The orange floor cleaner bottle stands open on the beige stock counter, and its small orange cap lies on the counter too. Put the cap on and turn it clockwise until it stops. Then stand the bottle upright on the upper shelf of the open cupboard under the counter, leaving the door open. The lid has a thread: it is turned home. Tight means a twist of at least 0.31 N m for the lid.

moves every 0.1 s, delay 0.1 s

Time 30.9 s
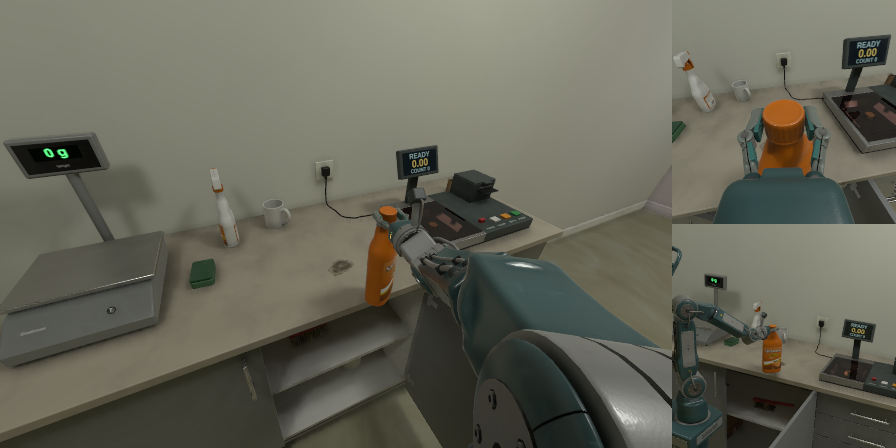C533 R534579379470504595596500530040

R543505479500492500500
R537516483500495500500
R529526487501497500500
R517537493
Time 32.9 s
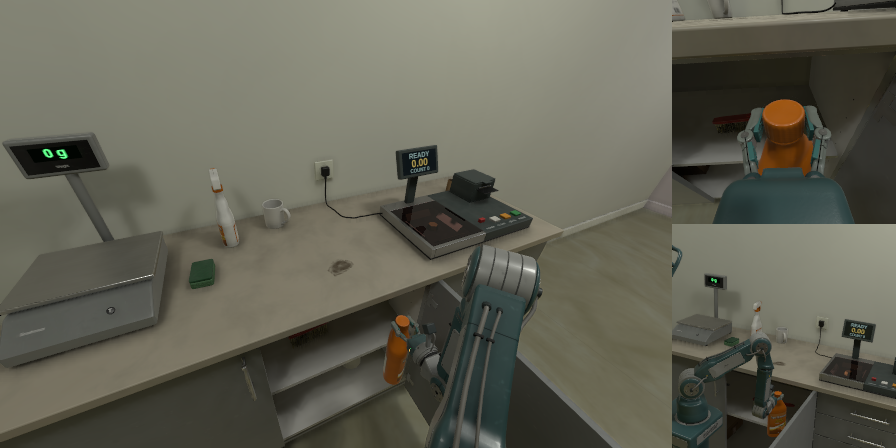C533 R542674386462503593593500538040

R478509543
R477502545500500500500
R477499545500499500500
R478497544
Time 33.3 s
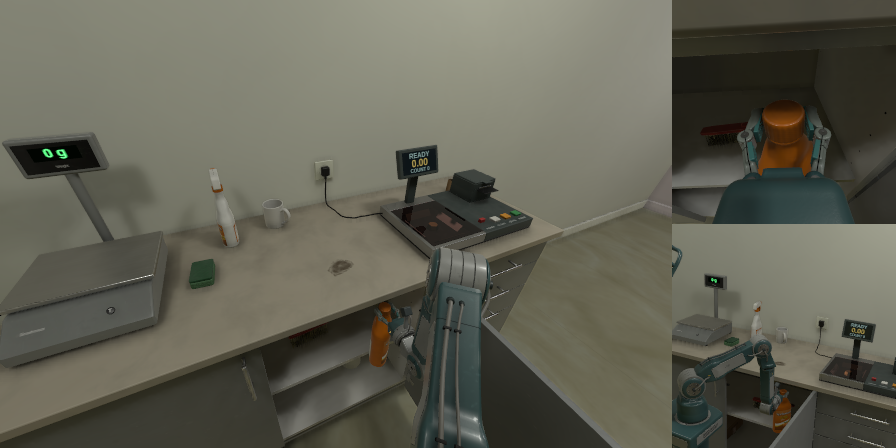C533 R533679406461503592592500539040

R480498540
R483498534500500500500
R487500526
R492503516
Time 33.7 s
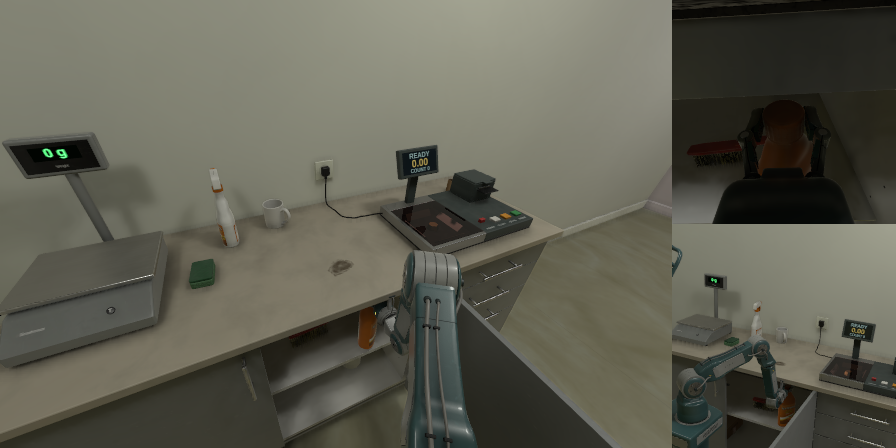C533 R525681422461503592592500539040

R497505507
R500502501
hold
hold
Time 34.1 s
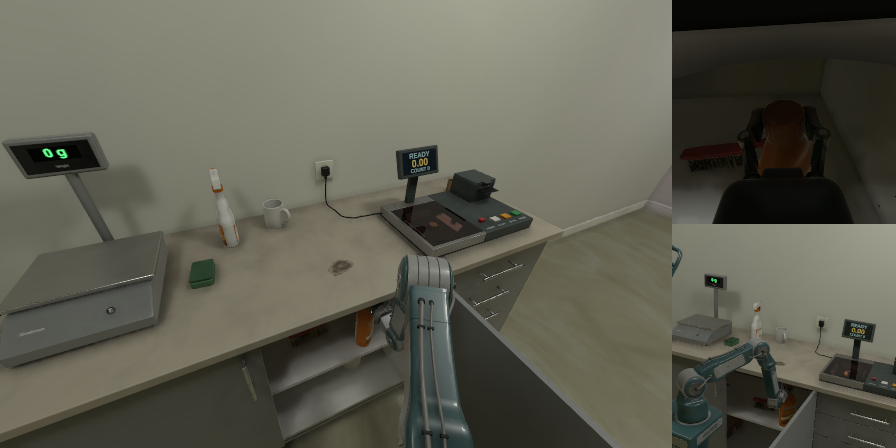C533 R524683424461503592592500539040

R500498499
R500500499
hold
hold
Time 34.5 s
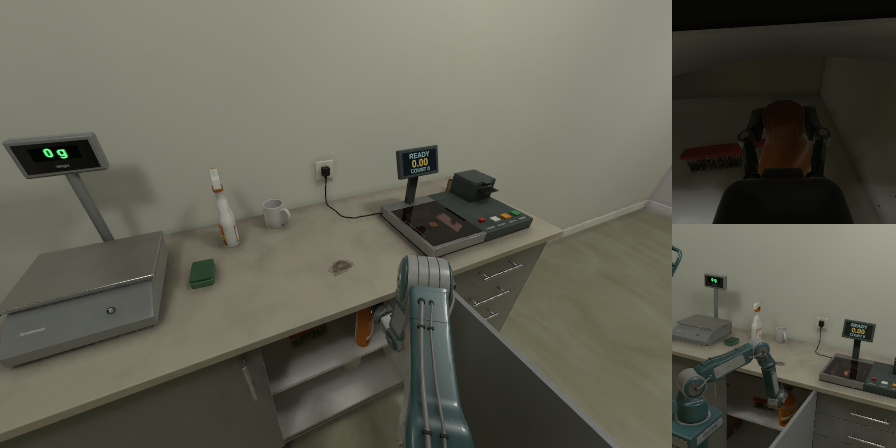C533 R527683419460503591591500540040

R500502500500500500530
hold
hold
R500498499
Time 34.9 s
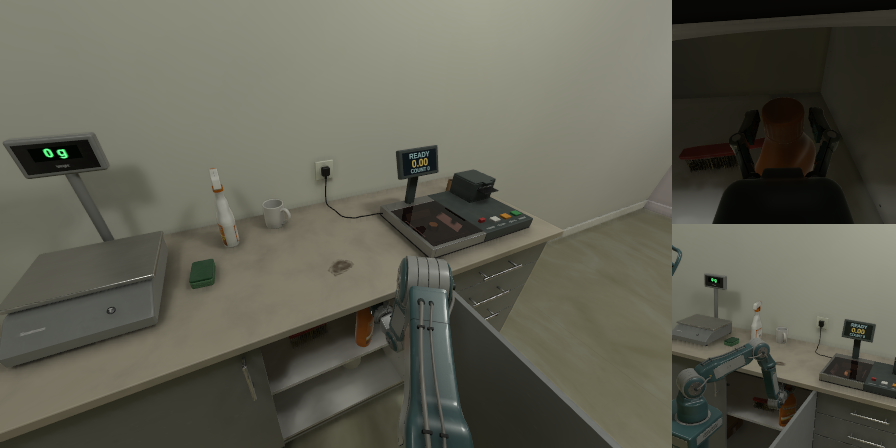C533 R527684419460503591591500540067

hold
hold
R503498493
R507498482
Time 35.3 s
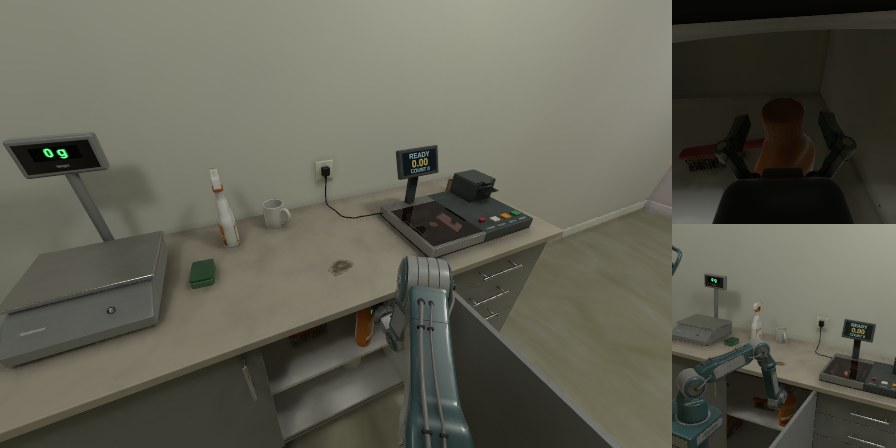C533 R528684418460503591591500540070

R512497471
R516497462
R518496459
R517496459
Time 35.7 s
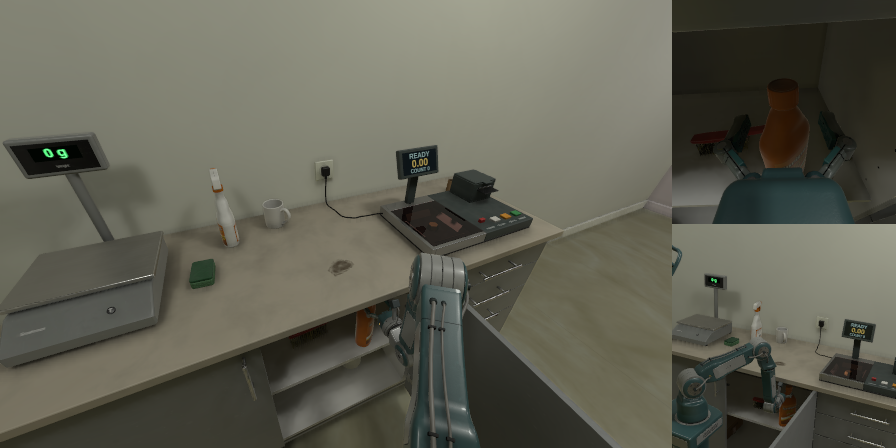C533 R535683403460503592592500540070

R516497463
R513497469
R509497479
R504498491
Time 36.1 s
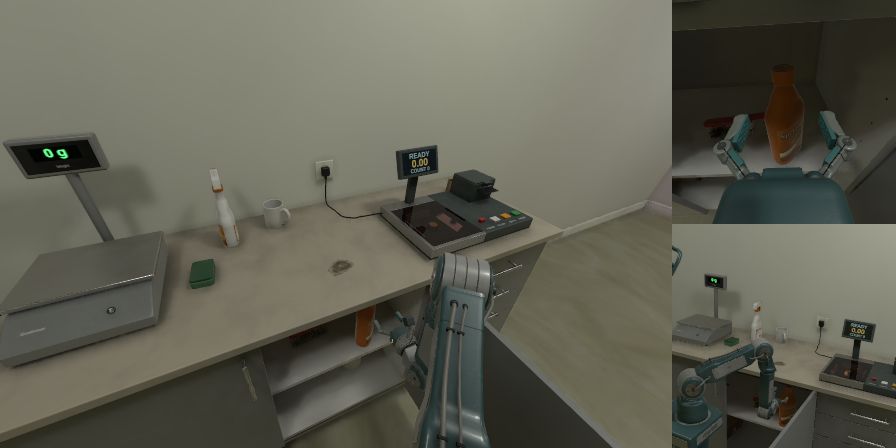C533 R540682390460503592592500540070

hold
R499499499
hold
hold
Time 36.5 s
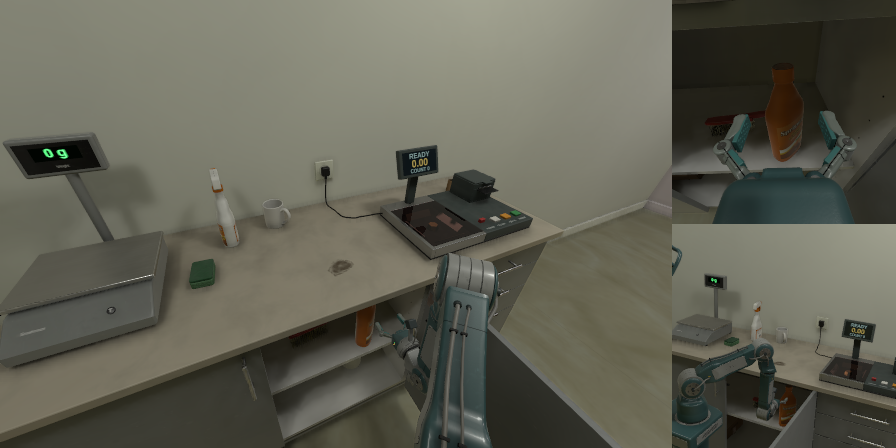C533 R540682389460503591592500540070

hold
hold
hold
hold
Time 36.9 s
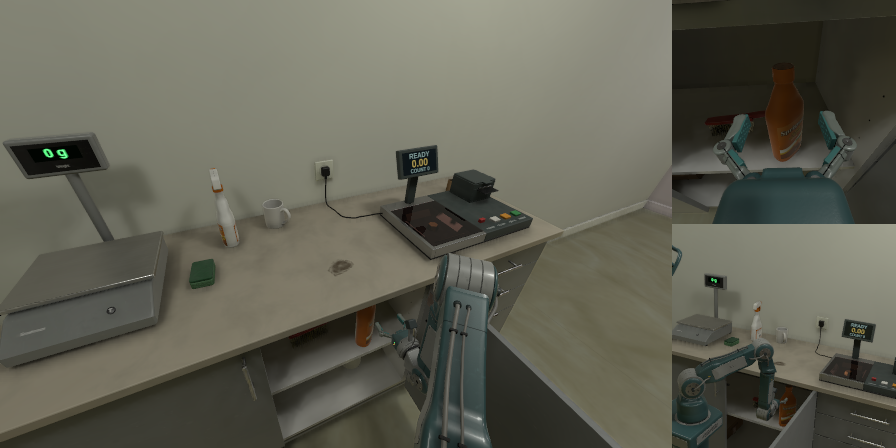C533 R540682389460503591591500540070

hold
hold
hold
hold
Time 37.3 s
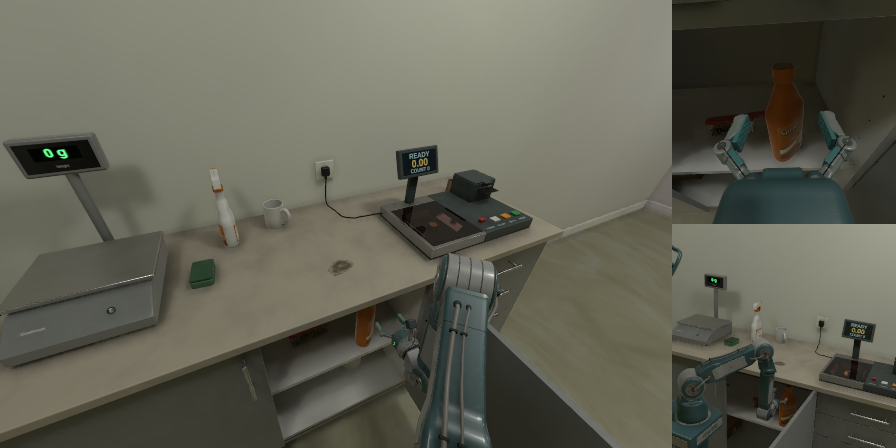C533 R540682389460503591591500540070

hold
hold
hold
hold
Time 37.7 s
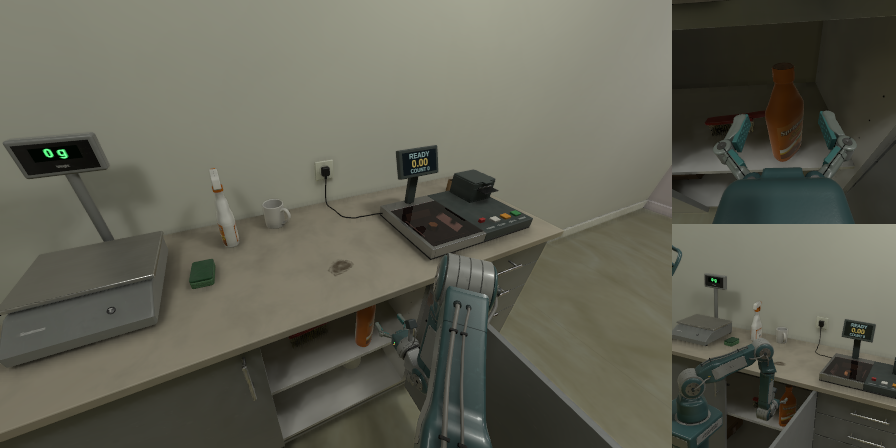C533 R540682389460503591591500540070

hold
hold
hold
hold
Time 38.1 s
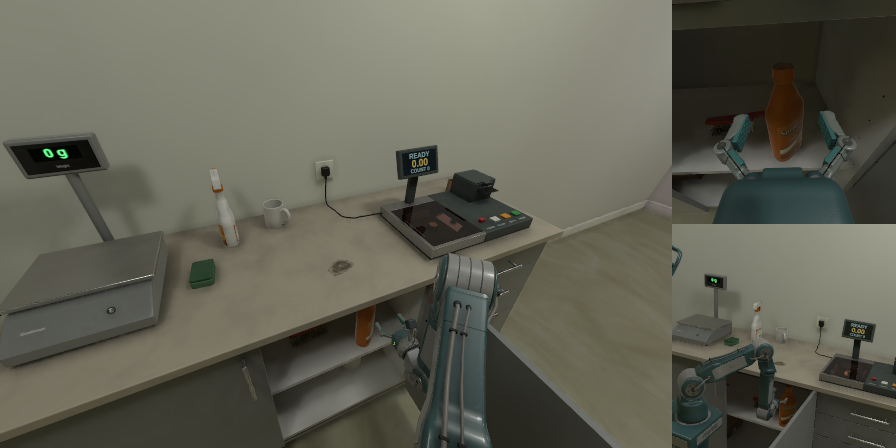C533 R540682389460503591591500540070

done
